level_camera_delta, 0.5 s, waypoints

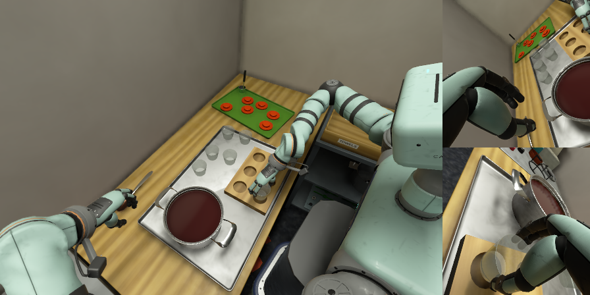R 136 681 381, -1 100 0, -87 -1 -49, 54, tips 13 6 105, 18 72 105, 4 72 106. L -225 464 203, 2 98 18, -31 18 -94, 27, tips 12 -19 105, 17 -58 105, 4 -59 105. Base. Camera 772, -1 76 65, 100 2 0

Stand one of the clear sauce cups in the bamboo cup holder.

R501506500500500500485t500508500i500494500m500497500 L500500500500500500499t500500500i499500500m500500500 B500500500
